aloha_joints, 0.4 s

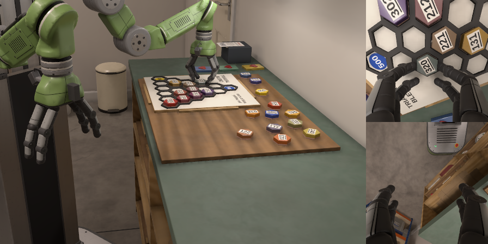R joints 7 -38 75 80 110 160 12, 392 -237 148, 0 0 -100, 0 100 0, 126, tips 18 -74 147, 18 74 147, -18 74 147, -18 -74 147. L joints 73 -1 22 88 125 141 69, 199 570 42, 0 0 -100, -96 -29 0, 41, tips 18 28 147, 18 -29 147, -18 -24 145, -18 24 145. Torso joints 792. Base. Camera 1070 -756 554, -54 74 -40, 81 59 2
[1.266, -0.020, 0.391, 1.541, 2.184, 2.468, 1.208, 0.33, 0.018, 0.028, 0.147, 0.018, -0.029, 0.147, -0.018, -0.024, 0.145, -0.018, 0.024, 0.145, 0.130, -0.667, 1.311, 1.396, 1.916, 2.786, 0.215, 1.00, 0.018, -0.074, 0.147, 0.018, 0.074, 0.147, -0.018, 0.074, 0.147, -0.018, -0.074, 0.147, 0.792, 0.000, 0.000, 0.000]

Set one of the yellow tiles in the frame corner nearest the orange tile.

[1.266, -0.021, 0.393, 1.541, 2.183, 2.469, 1.207, 0.38, 0.018, 0.032, 0.147, 0.018, -0.032, 0.147, -0.018, -0.031, 0.146, -0.018, 0.031, 0.146, 0.130, -0.667, 1.311, 1.396, 1.916, 2.786, 0.215, 1.00, 0.018, -0.074, 0.147, 0.018, 0.074, 0.147, -0.018, 0.074, 0.147, -0.018, -0.074, 0.147, 0.792, 0.000, 0.000, 0.000]
